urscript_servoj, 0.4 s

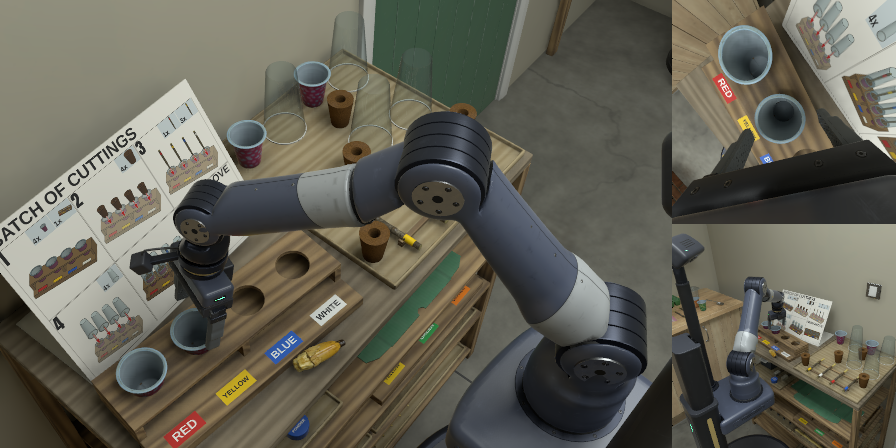R joints -33 46 68 11 58 -51, 522 337 117, 4 21 -98, 98 -20 -1, 92. Torso joints 492. Base. Camera -55 625 1139, 43 -44 -79, -71 -71 1
servoj([-0.5686, 0.8083, 1.1823, 0.1849, 1.0122, -0.8848])
rq_move(41)
set_torso([0.492])
set_base([0.000, 0.000, 0.0000])

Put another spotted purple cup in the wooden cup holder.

servoj([-0.3820, 0.6898, 1.3482, 0.2088, 0.9215, -0.8810])
